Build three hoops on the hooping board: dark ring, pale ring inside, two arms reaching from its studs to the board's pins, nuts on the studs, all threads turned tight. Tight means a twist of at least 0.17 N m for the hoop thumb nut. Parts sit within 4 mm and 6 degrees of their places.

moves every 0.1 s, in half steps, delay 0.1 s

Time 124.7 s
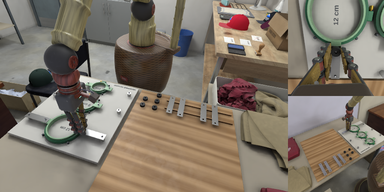C540 R446624354500600500546500589023e473483427

R501496502500630500500
R501496502500602500500
R500496503500554500500
R500496503500518500500
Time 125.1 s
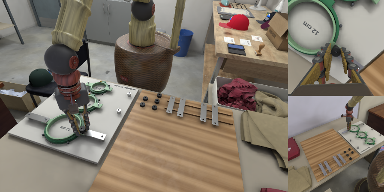C540 R446624354500600500595500531023e473483427

hold
R500496503500500500500
R500496503500498500510
hold
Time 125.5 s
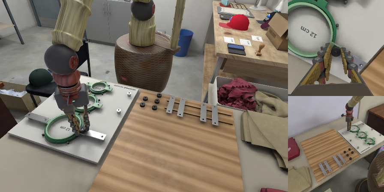C540 R446624354500600500596500528023e473483427

hold
hold
hold
hold
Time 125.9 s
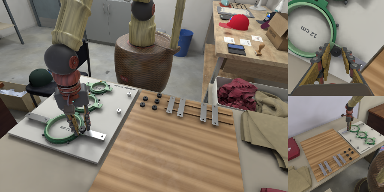C540 R446624354500600500596500528033e473483427

R501496502500492500500
R501496502500452500500
R500496503500408500500
R498496504500380500500
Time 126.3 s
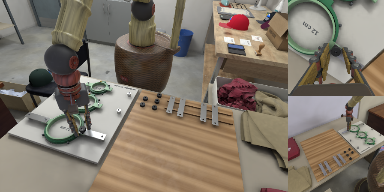C540 R446624354500600500583500556033e473483427

R498496504500374500500
R500496503500374500500
R500496503500374500500
R500496503498372501500
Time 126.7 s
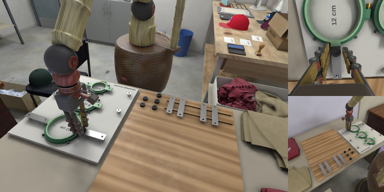C540 R446623354500600500510500599033e473483427

R500496503498372501500
R500496503500374500500
R500496503501374502500
R498496501501374502500
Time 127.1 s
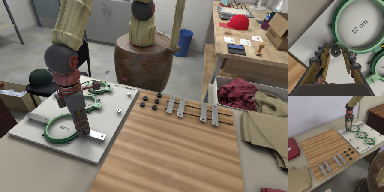C540 R446623354500600500423500563033e473483427

R500496503500374500500
R500496503500374500500
R500496503500374500500
R500496500500372500500
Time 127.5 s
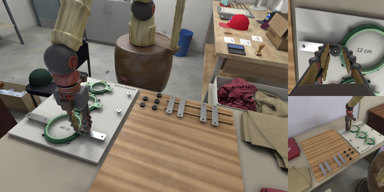C540 R446623354500600500400500492033e473483427

R500496500500372500500
R498498501498374501500
R500496503498374501500
R501496504501374502500
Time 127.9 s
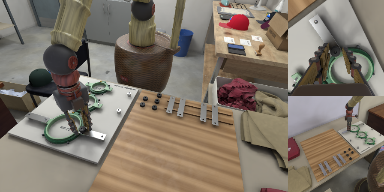C540 R446624353500600500442500418033e473483427

R501496502501374502500
R501496502500374500500
R501496502500382500500
R500496503500422500500
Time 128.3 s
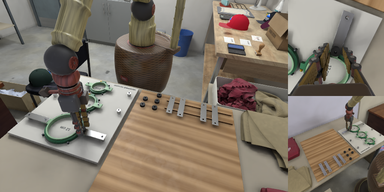C540 R446623353500600500532500405033e473483427

R500496503498466501500
R500496503
hold
hold
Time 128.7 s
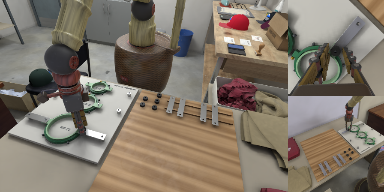C540 R446623353500600500539500408033e473483427

R500496503500502500488
hold
Re494502482
hold
hold
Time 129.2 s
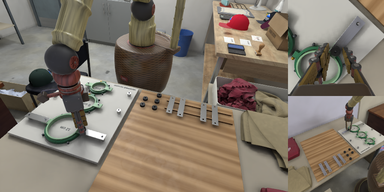C540 R446623353500600500538500407030e473483427

hold
hold
hold
R501498504500526500500
R501498504499572498500
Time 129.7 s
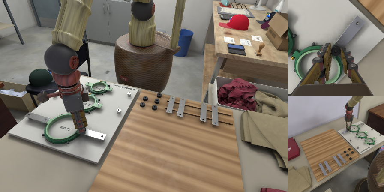C540 R446623353500600500533500406023e473483427

R501498504499610498500
R500498503499624498500
R500498503502626499500
R500498503500626500500
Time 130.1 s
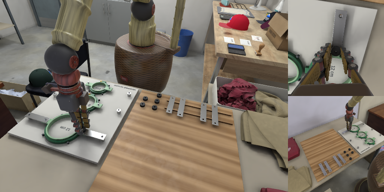C540 R446623353500600500465500406023e473483427

R500498503500628500500
R500498503499628498500
R498498504499626498500
R498498504499626498500
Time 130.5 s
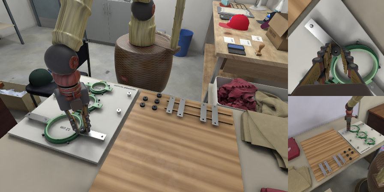C540 R446623354500600500406500467023e473483427

R500498503500628500500
R500496503500628500500
R500496503500626500500
R500496503497626500500
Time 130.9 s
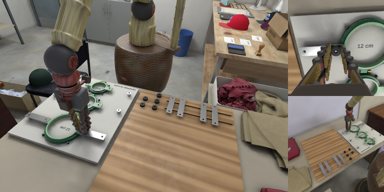C540 R446623354500600500414500551023e473483427

R501498504498626501500
R499496506500628500500
R499496506499628498500
R501496504499628498500
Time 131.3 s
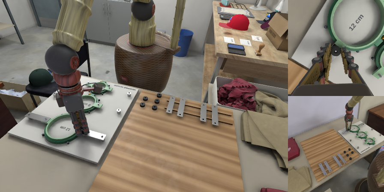C540 R446624354500600500485500599023e473483427

R501496504500600500500
R499496506500554500500
Re496504485
R501496504500502500500
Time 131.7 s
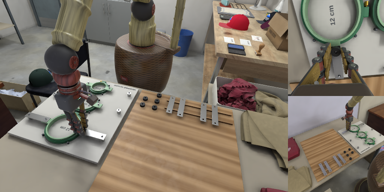C540 R446624354500600499540501592023e473482427

hold
R501496504500500500490
R501496504500500500490
R500496503500500500490
hold
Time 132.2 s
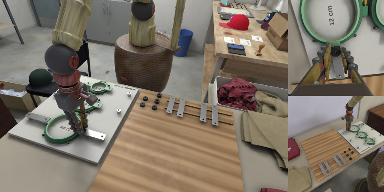C540 R446624354500600499540501591023e473482427

hold
hold
hold
hold
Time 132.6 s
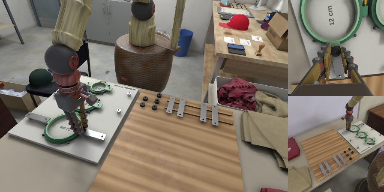C540 R446624354500600500540500591022e473482427

R500496500500506500500
R499496498500548500500
R500496500500594500500
R500496500499622498500
R498496501499618498500
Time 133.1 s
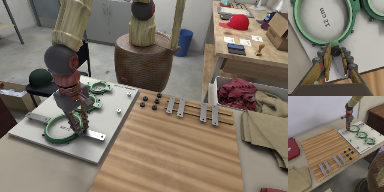C540 R446624353500600500580500559023e473483426

R500496503500578500500
R500496503498534501500
hold
R500496503500504500500
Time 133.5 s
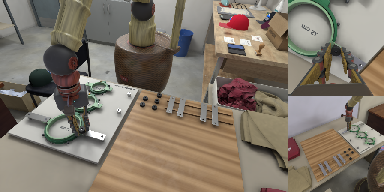C540 R446624353500600499596500530022e473483427

hold
hold
hold
R500496503500502500515
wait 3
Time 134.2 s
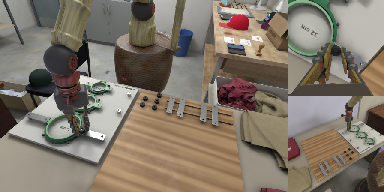C540 R446624353500600500596500529022e473483426

hold
hold
hold
hold
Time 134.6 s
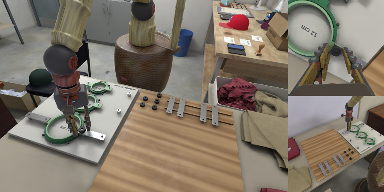C540 R446624353500600500596500528038e473483426

R500484503
R500464503
R512446513498488501500
R538444534500466500500
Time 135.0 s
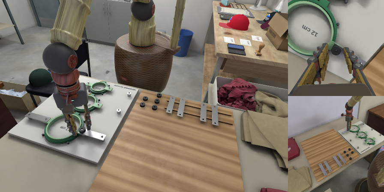C540 R446620353500600500596500529038e474480429

R569456556500440500500
R591476572500420500500
R603494583500406500500
R606500586502402499500
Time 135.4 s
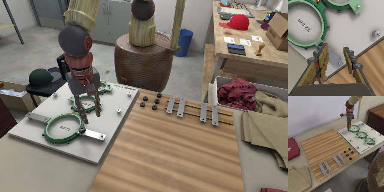C540 R460613364499600499574501567038e483469439

R606500586503402500500
R606500586503402500500
R606502586502402499500
R607504587503402498500
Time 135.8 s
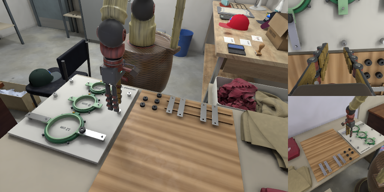C540 R484614383499600499507501600038e494462449

R606504586502402499500
R606506586502402499500
R607508585502402499500
R609512586502404499500
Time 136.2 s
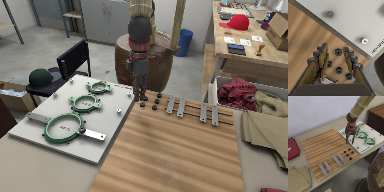C540 R502615398499600499450500586038e503458459

R603516583502408499500
R593522575503414498500
R570528558503434498500
R539536533500464497500
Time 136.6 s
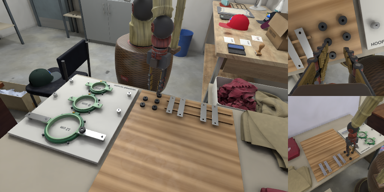C540 R522619414499600500409499541038e512458463

R517532513500486497500
R502518503
hold
hold
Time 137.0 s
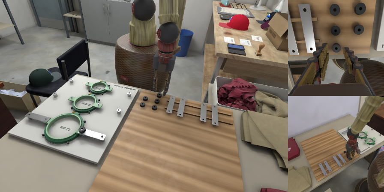C540 R525624416500600500405500531038e513460460

R501496504
R501498502
R500506503
R500514503
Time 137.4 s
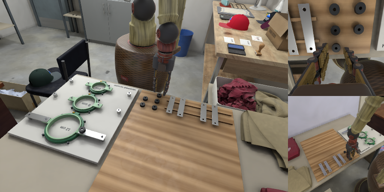C540 R525624416500600500405500531038e513461460

R498520504
R500518503
R500514503
R500510503
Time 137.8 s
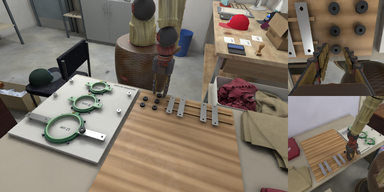C540 R525629417500600500405500531038e514463456

R500506503
R500502503
hold
hold
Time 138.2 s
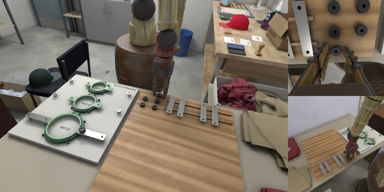C540 R525630417500600500405500531038e515464455

R500498503500502500480
hold
R498498501500500500500
R500496500
hold
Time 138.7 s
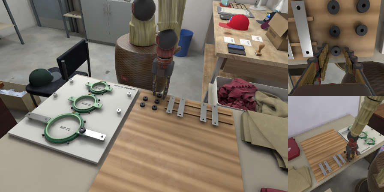C540 R525630417500600500405500531033e515464455

hold
hold
hold
R500494503
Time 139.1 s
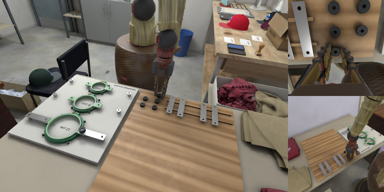C540 R525630417500600500405500531023e515464455

R497476502500498500494
R489454498500494500500
R458438487500476500500
R424436474500456500500
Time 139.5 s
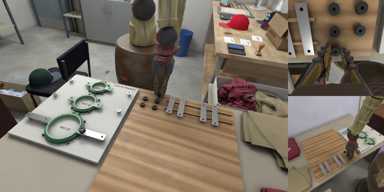C540 R524625416500600500404500528023e511460460

R397444462500438500500
R383456452500428503500
R377468452500424503500
R375476453501424504500
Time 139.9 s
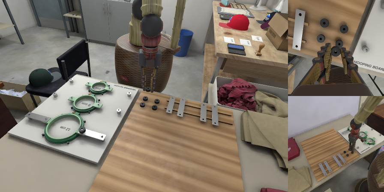C540 R500614406502600500402502479022e500457463

R374480454498424504500
R373482452498422504500
R373486452498422504500
R374490451501422504500
